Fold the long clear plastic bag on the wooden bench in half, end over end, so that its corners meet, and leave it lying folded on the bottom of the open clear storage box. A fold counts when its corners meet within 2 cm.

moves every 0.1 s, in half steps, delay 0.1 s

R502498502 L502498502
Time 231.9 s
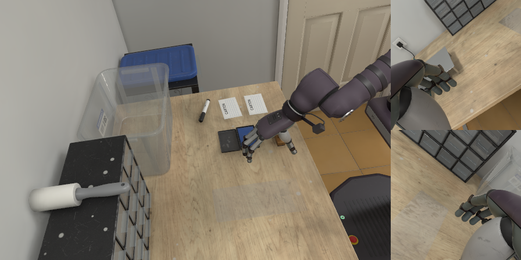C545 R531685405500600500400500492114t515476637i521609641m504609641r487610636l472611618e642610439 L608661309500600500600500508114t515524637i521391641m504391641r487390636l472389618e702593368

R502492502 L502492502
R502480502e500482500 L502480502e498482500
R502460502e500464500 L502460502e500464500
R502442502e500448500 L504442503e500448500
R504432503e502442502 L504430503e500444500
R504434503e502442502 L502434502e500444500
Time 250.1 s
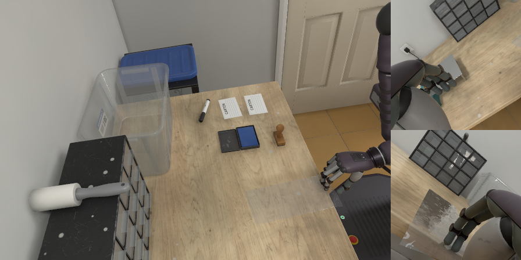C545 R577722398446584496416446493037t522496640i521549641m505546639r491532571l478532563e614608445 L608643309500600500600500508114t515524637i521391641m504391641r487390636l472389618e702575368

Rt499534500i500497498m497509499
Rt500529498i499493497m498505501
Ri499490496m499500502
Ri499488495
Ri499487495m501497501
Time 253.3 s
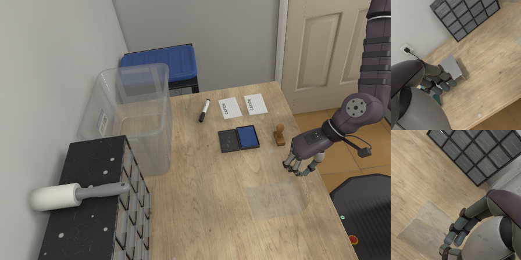C545 R548693393497600509402498482003t521535640i521548640m504556640r491532571l478532563e614594467 L608643309500600500600500508114t515524637i521391641m504391641r487390636l472389618e702575368

R411540485502500478500
R419548489503500482500
R427552490
R436550492501500496500
R442550493499500504500
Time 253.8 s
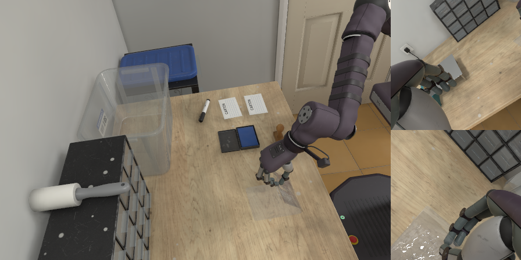C545 R532700390511599511402513483003t521535640i521548640m504556640r491532571l478532563e605608461 L608643309500600500600500508114t515524637i521391641m504391641r487390636l472389618e702575368

R447548492497500507500
R452544493
R458540494499500506500
R470530496499500506500
R482516499
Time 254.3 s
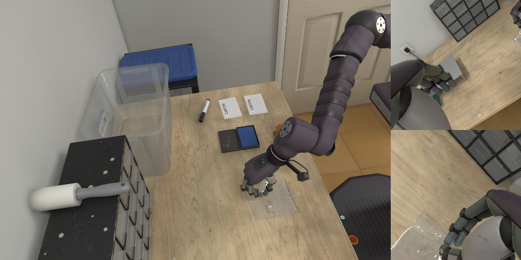C545 R520710388508599511402510482003t521535640i521548640m504556640r491532571l478532563e600621455 L608643309500600500600500508114t515524637i521391641m504391641r487390636l472389618e702575368

hold
hold
hold
hold
hold
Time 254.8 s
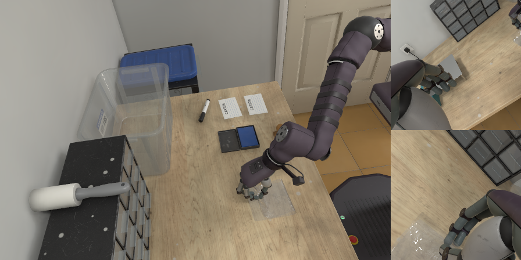C545 R519712388507599510402508482003t521535640i521548640m504556640r491532571l478532563e600622455 L608643309500600500600500508114t515524637i521391641m504391641r487390636l472389618e702575368

hold
hold
hold
hold
R501510506499502506500
R500522512497506514500
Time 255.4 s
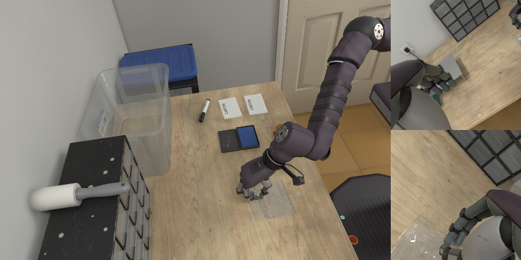C545 R518712388506599510402508483003t521535640i521548640m504556640r491532571l478532563e600622455 L608643309500600500600500508114t515524637i521391641m504391641r487390636l472389618e702575368

R501532514497506518500
R503532515496506520500
R504530511497504518500
R504526509497502516500
R505522505497502514500
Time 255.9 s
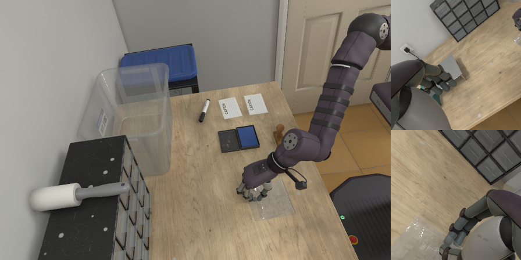C545 R518718390495600508401497486003t521535640i521548640m504556640r491532571l478532563e601620454 L608643309500600500600500508114t515524637i521391641m504391641r487390636l472389618e702575368

R503520505497500514500
R504514503498500510500
hold
hold
hold
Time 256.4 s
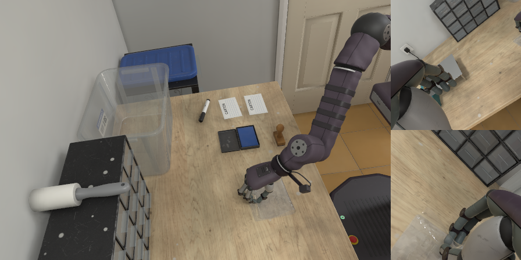C545 R518721390488599507402489486003t521535640i521549640m504556640r491532571l478532563e603619452 L608643309500600500600500508114t515524637i521391641m504391641r487390636l472389618e702575368

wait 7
R504498503
R507492503
R513492505
R519494506
R517502505
R511508504
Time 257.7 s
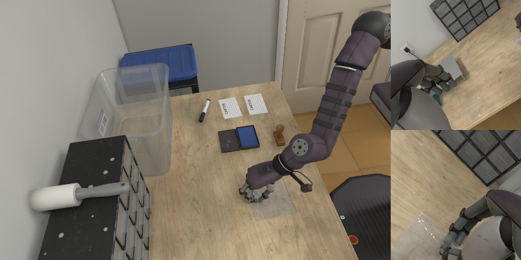C545 R520720391488599507401489486003t521535640i521549640m504556640r491532571l478532563e604617452 L608643309500600500600500508114t515524637i521391641m504391641r487390636l472389618e702575368

hold
hold
hold
Ri500509501m500510501
Ri499508500m500511500
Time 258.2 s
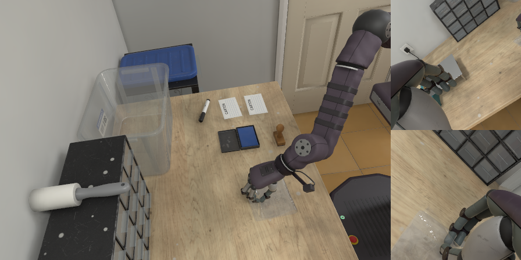C545 R521721391488599507402489486003t521536639i521551640m504558640r491532571l478532563e604617452 L608643309500600500600500508114t515524637i521391641m504391641r487390636l472389618e702575368

R502504502i499508499m500511500
Ri500510500m500506500
Ri501511501
Ri501511501
hold
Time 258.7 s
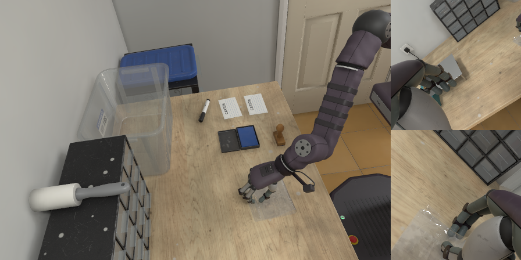C545 R521721391488599507402489486014t521539638i521566640m504570641r491532571l478532563e604617452 L608643309500600500600500508114t515524637i521391641m504391641r487390636l472389618e702575368

hold
R502502502
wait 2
Ri500514500m500513500
hold
Ri500512500m500513500
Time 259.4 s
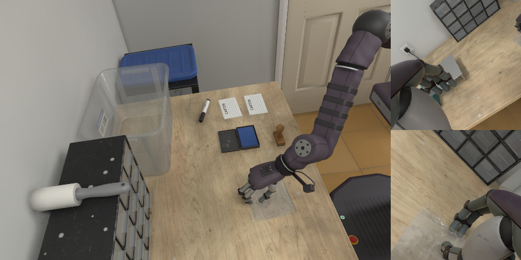C545 R521721391488599507402489486027t521539638i521581641m504580641r491532571l478532563e604617452 L608643309500600500600500508114t515524637i521391641m504391641r487390636l472389618e702575368

hold
hold
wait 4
R502486502
R502472502
R502458502
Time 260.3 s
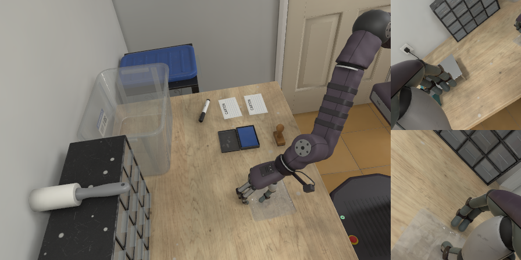C545 R521720391488599507401490486032t521538639i521585641m504586641r491532571l478532563e604617452 L608643309500600500600500508114t515524637i521391641m504391641r487390636l472389618e702575368

R502454502e504482513
R502466502
hold
hold
hold
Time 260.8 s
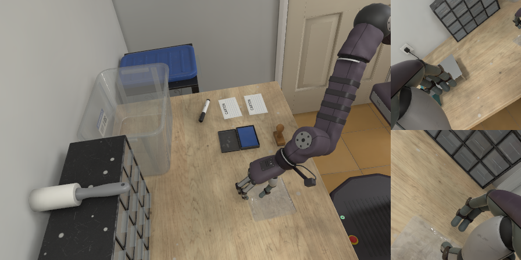C545 R521714391488599507401489486032t521538639i521585641m504586641r491532571l478532563e605614454 L608643309500600500600500508114t515524637i521391641m504391641r487390636l472389618e702575368

hold
R502478502t494466501i503494500m503494500
R502454502
R502416502m502495500
R501390506i500499500
R499368514497498504500
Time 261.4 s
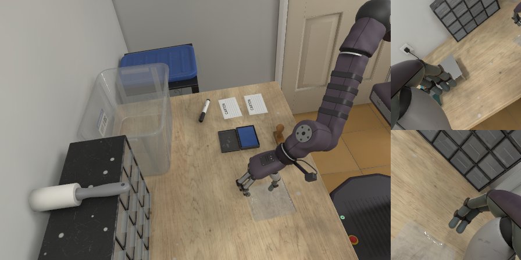C545 R520704391488599507402489486060t515505640i524579641m507580641r491532571l478532563e607609457 L608643309500600500600500508114t515524637i521391641m504391641r487390636l472389618e702575368

R498360524493498505500
R496354530493496507500
R494354533491496506500
R489356537490496508500
R484360540490496508500
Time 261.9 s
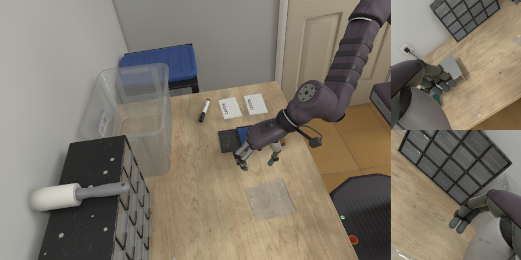C545 R519678395484599502402485485060t515504640i524579641m507580641r491532571l478532563e612598465 L608643309500600500600500508114t515524637i521391641m504391641r487390636l472389618e702575368

R467370547492498513500
R446384557491500517500e509478549
R422412567494506523500e499492536
R405438572494510531500e489502524
R392466575496514534500
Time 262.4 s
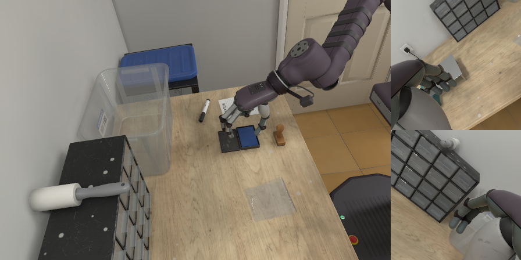C545 R506654406471596497405471487060t515504640i524579641m507580641r491532571l478532563e616591476 L608643309500600500600500508114t515524637i521391641m504391641r487390636l472389618e702575368

R386484574495514536500
R382496573498514534500
R382502573498514534500
R383504571496512532500
R385506572497512528500
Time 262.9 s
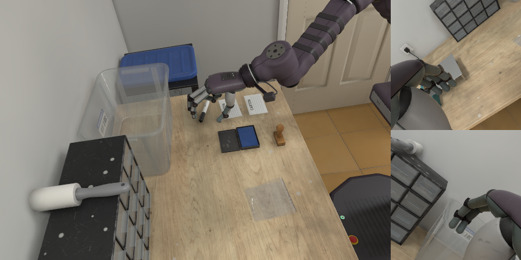C545 R482652421450587499414450497060t515504640i524579641m507580641r491532571l478532563e608598476 L608643309500600500600500508114t515524637i521391641m504391641r487390636l472389618e702575368

R385506570498508520500
R387508568
R390508567
R394510564
R413508553
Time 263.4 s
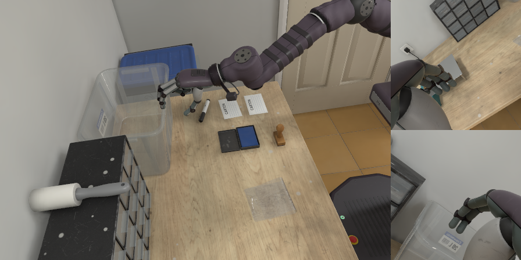C545 R460653433443582501418443500060t515504640i524579641m507580641r491532571l478532563e599611475 L608643309500600500600500508114t515524637i521391641m504391641r487390636l472389618e702575368

R433506540
R460502527
hold
hold
hold
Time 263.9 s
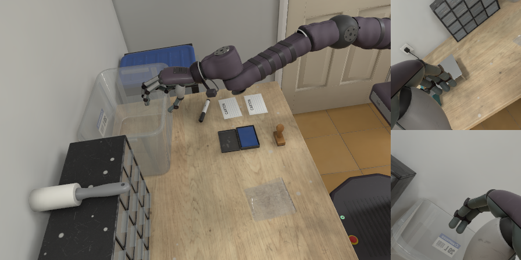C545 R449655439443582501418443500060t515504640i524579641m507580641r491532571l478532563e591628472 L608643309500600500600500508114t515524637i521391641m504391641r487390636l472389618e703575368

hold
hold
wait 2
R506498501
hold
hold
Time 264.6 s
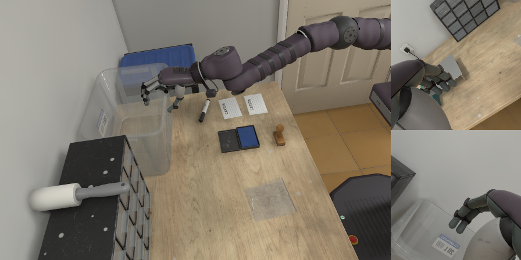C545 R449655439443582501418443500060t515504640i524579641m507580641r491532571l478532563e591629472 L608643309500600500600500508114t515524637i521391641m504391641r487390636l472389618e702575368

hold
hold
R500516498499502506500t500506500i500495500m500495500
R499536496498502512500
R499558496i500495500m500495500
R500570500i500495500m500495500
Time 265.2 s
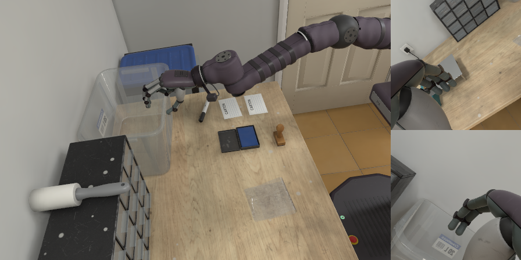C545 R449658438440580501420440501051t515509640i524575641m506575641r491532571l478532563e591628472 L608643309500600500600500508114t515524637i521391641m504391641r487390636l472389618e702575368

R502568502i500495500m500495500
R502560502t500501500i500495500m500495500
R504538503t500502500i500495500m500495500
Rt500503500i500495500m500495500
R504504503t500503500i500495500m500495500
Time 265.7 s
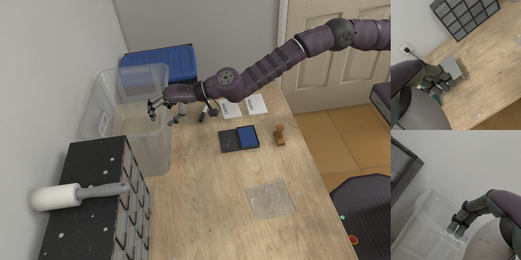C545 R448670438438579501421438502041t515512640i524567641m506568641r491532571l478532563e590631474 L608643309500600500600500508114t515524637i521391641m504391641r487390636l472389618e702575368

Rt500504500i500495500m500495500
Rt500505500i500495500m500495500
Rt500505500i500495500m500494500
Rt500505500i500494500m500494500
Rt500505500i500494500m500494500
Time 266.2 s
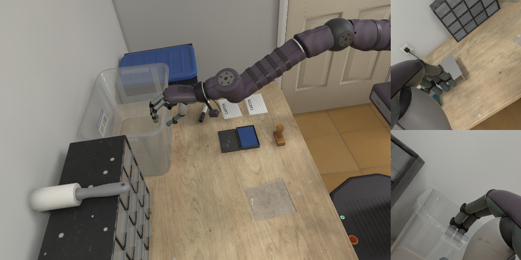C545 R448670438439579501421439502026t515518640i524559641m506559641r491532571l478532563e590631474 L608643309500600500600500508114t515524637i521391641m504391641r487390636l472389618e702575368

Rt500505500i500494500m500494500
Rt500505500i500494500m500494500
Rt500505500i500494500m500494500
Rt500506500i500494500m500494500
Rt500506500i500495500m500495500
